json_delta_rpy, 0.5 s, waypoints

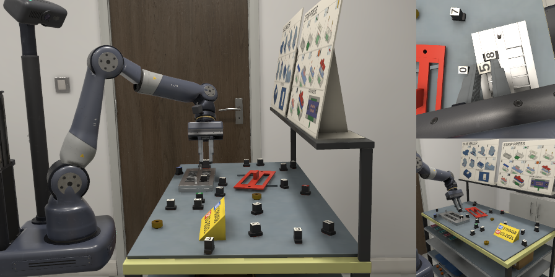R 477 20 91, -7 -50 -86, -99 11 1, 18. Base. Camera 351 -1225 342, 11 98 -15, 99 -11 -4

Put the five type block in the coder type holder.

{"arm": {"position": {"x": -7.5, "y": 0.2, "z": -14.0}, "rotation": {"roll": -1.5, "pitch": -0.5, "yaw": -3.4}, "grip": 0.09}, "base": {"forward": -0.2, "left": 0.4, "turn_left": 0.0}}
